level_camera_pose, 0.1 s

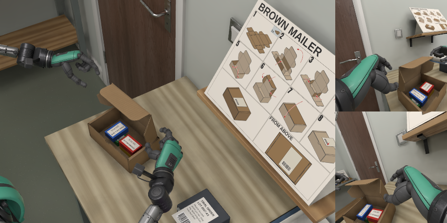R -43 1097 875, -42 38 82, 70 -45 56, 29, tips 15 16 124, 15 78 126, 6 43 75, -10 40 66, -22 39 60. L -264 1075 1118, 66 66 -35, -75 56 -37, 29, tips 15 -16 124, 15 -77 125, 6 -44 74, -10 -40 67, -22 -39 60. Base. Camera 2083, 0 74 67, 100 1 0
R489774469458538582570455556029t500500500i500500500m500500500r500500500l500500500 L434769530566566465425556463029t500500500i500500500m500500500r500500500l500500500 B500500500

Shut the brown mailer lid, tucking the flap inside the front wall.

R493775472450544575560455566029i500501500r500500499 L437771534562563454422549462029t500501500r500501499
